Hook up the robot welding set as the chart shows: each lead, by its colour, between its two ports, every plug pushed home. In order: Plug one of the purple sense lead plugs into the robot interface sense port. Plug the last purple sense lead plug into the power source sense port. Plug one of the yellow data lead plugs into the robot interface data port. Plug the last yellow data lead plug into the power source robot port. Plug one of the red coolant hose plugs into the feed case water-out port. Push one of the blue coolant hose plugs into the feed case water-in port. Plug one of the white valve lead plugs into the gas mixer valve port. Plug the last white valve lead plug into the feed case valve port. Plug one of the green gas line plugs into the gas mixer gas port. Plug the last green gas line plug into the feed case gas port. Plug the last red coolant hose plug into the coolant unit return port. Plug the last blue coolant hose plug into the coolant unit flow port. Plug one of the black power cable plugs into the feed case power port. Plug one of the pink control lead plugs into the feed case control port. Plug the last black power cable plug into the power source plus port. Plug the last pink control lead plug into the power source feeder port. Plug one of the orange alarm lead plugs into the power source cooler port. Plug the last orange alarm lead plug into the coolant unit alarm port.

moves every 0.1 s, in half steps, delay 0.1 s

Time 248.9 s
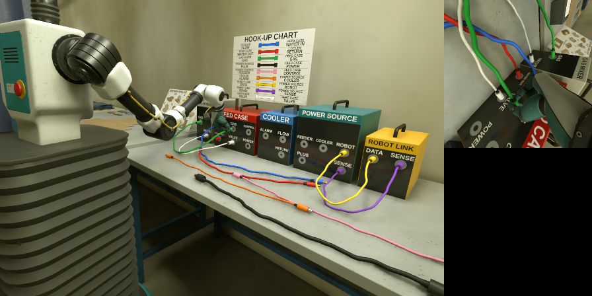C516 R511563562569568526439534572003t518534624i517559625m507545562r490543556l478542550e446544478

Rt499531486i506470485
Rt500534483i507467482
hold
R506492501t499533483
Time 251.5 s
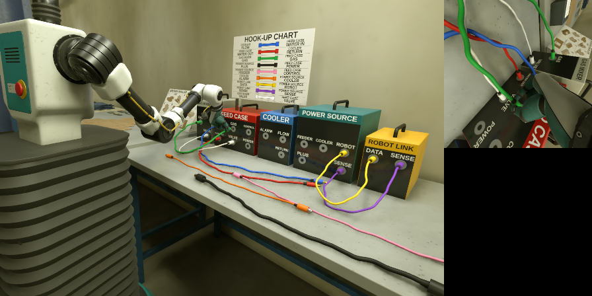C516 R509562560569569523441534573003t514534624i516559625m507545562r490544555l478542550e444545478

R509494513493508505500
R509494511t504517494i502484494r500499500
R505494509
R503494506
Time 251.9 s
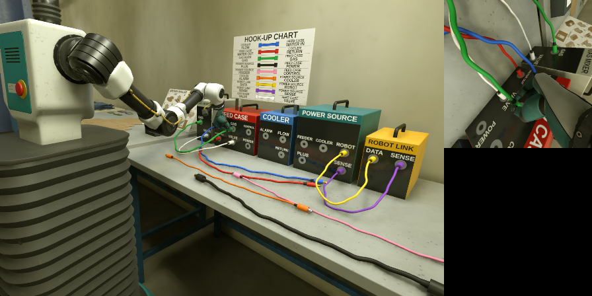C516 R511563562567572516444536575003t514534624i516559625m507545562r490544555l478542550e446540481

Rt502520492i503481492
Rt502524490i504478490
R504494502t503527488i505475488
Rt503530486i505472486
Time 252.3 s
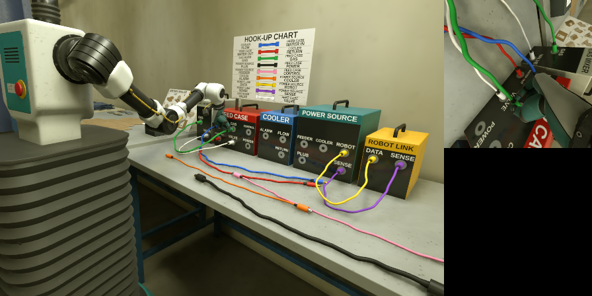C516 R511563563567573516444536575003t515534624i516559625m507545562r490543555l478542550e447539482

Rt503533484i504468483
Rt504534483i506467482
R505490505
R513486508
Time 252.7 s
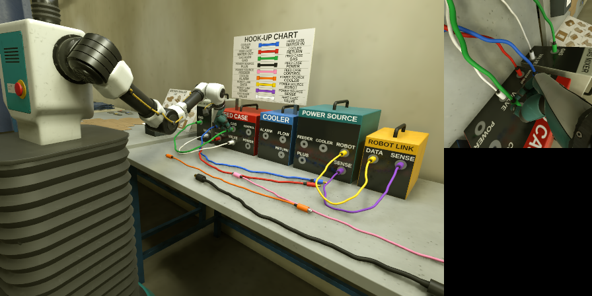C516 R511563563567573516444536575002t516535624i516559625m507545562r490543555l478542550e447539482

R519484512
R519486512
R519488510
R521492509
